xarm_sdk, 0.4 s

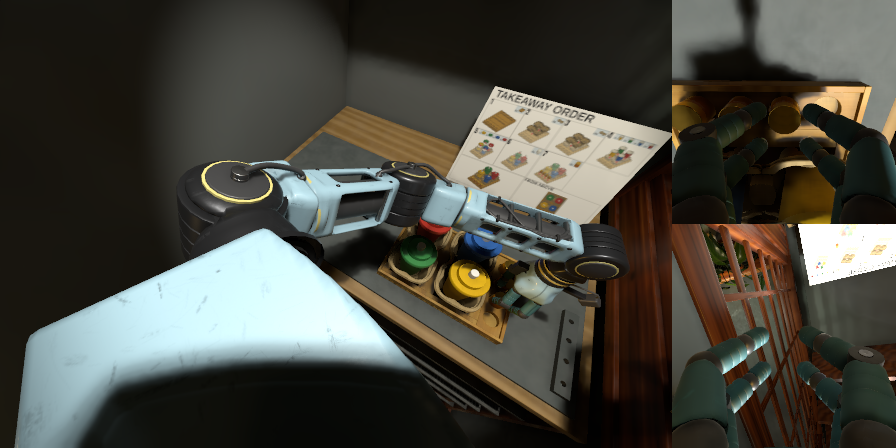R 553 -170 1179, 96 23 -15, -19 96 21, 25, tips 18 -21 131, 19 21 131, -19 20 131, -19 -21 131. L 519 1 925, 0 0 -100, -91 -42 0, 30, tips 18 23 130, 19 -23 131, -19 -24 131, -19 23 131. Base. Head 59 56. Camera 91 60 1476, 29 48 -83, 86 -52 0
right.set_servo_cartesian([553.2, -169.7, 1178.9, 125.5, 75.1, 137.8])
right.set_gripper_position(189)
right.move_thumb(18.3, -20.5, 131.3)
right.move_index(18.6, 20.5, 131.4)
right.move_middle(-18.6, 20.2, 130.9)
right.move_ring(-18.6, -20.5, 131.1)
left.set_servo_cartesian([518.8, 0.7, 924.8, 179.9, 0.0, -65.1])
left.set_gripper_position(229)
left.move_thumb(18.1, 23.5, 130.4)
left.move_index(18.6, -22.8, 130.8)
left.move_middle(-18.6, -23.5, 130.5)
left.move_ring(-18.6, 23.3, 130.9)
base.move(0.0, 0.0, 0.0)
head.move(58.9, 55.9)

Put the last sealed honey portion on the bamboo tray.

right.set_servo_cartesian([553.1, -170.1, 1178.9, 125.6, 75.1, 137.9])
right.set_gripper_position(191)
right.move_index(18.6, 21.3, 131.4)
right.move_middle(-18.6, 20.6, 131.8)
right.move_ring(-18.6, -21.1, 131.5)
left.set_servo_cartesian([501.7, 51.6, 1030.7, 179.8, 0.1, -65.1])
left.set_gripper_position(251)
left.move_thumb(18.1, 24.8, 130.4)
left.move_index(18.6, -24.6, 130.7)
left.move_middle(-18.6, -25.3, 130.4)
left.move_ring(-18.6, 25.0, 130.9)
base.move(-0.1, -0.2, 0.0)
